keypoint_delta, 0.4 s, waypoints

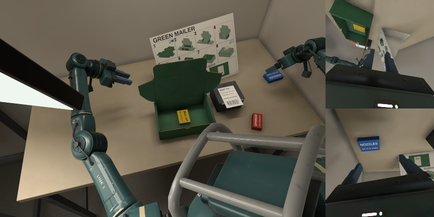R 488 738 735, -20 87 44, -88 4 -47, 105. L -188 649 612, 71 66 23, -32 2 95, 30. Base. Camera 857, -5 82 57, 100 7 0

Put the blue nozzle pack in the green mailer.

R523548523514498495498488533 L500500500500500500500500500
